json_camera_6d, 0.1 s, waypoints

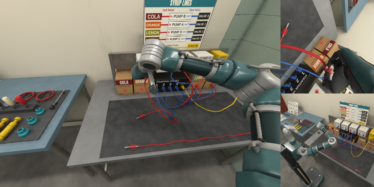R 34 -86 532, 45 1 89, -89 13 45, 5, tips 15 33 107, 18 60 109, 6 45 62, -10 43 56, -22 42 51. Base. Head -6 41. Camera 568, 0 -75 -66
{"arm": {"position": [0.034, -0.086, 0.532], "rotation": [0.109, 0.992, -0.064, -0.886, 0.126, 0.446], "gripper": 0.005, "thumb": [0.015, 0.033, 0.107], "index": [0.018, 0.060, 0.109], "middle": [0.006, 0.045, 0.062], "ring": [-0.010, 0.043, 0.056], "little": [-0.022, 0.042, 0.051]}, "base": [0.000, 0.000, 0.000], "head": [-0.104, 0.716]}

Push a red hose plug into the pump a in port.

{"arm": {"position": [0.023, -0.096, 0.541], "rotation": [0.188, 0.979, -0.080, -0.899, 0.205, 0.386], "gripper": 0.000, "thumb": [0.019, 0.056, 0.091], "index": [0.023, 0.037, 0.092], "middle": [0.006, 0.045, 0.062], "ring": [-0.010, 0.043, 0.056], "little": [-0.022, 0.042, 0.051]}, "base": [0.000, -0.001, 0.000], "head": [-0.103, 0.729]}
